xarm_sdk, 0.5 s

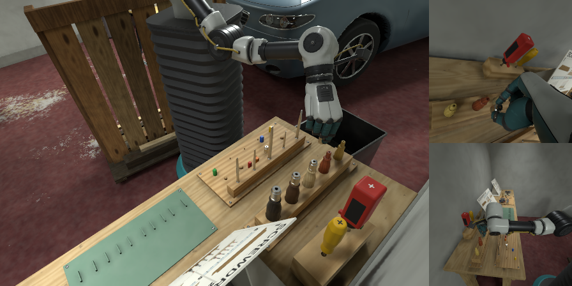R 615 -389 154, 2 2 -100, 51 -86 0, 4, tips 14 33 125, 16 59 126, 7 44 65, -10 41 59, -21 40 53. Base. Camera 654 -923 598, -43 60 -68, 85 51 -9
arm.set_servo_cartesian([615.2, -389.5, 153.8, -179.7, -1.7, 30.7])
arm.set_gripper_position(35)
arm.move_thumb(14.5, 32.5, 124.8)
arm.move_index(15.6, 59.2, 125.9)
arm.move_middle(6.6, 43.7, 65.3)
arm.move_ring(-10.3, 41.2, 58.5)
arm.move_little(-21.5, 40.5, 53.4)
base.move(0.0, 0.0, 0.0)

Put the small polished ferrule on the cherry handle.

arm.set_servo_cartesian([637.9, -400.7, 154.1, -179.9, -2.1, 32.5])
arm.set_gripper_position(5)
arm.move_thumb(15.6, 40.0, 122.9)
arm.move_index(16.6, 51.3, 123.6)
arm.move_middle(6.5, 43.7, 65.1)
arm.move_ring(-10.0, 41.0, 58.4)
arm.move_little(-20.7, 39.6, 54.1)
base.move(0.0, 0.1, 0.0)
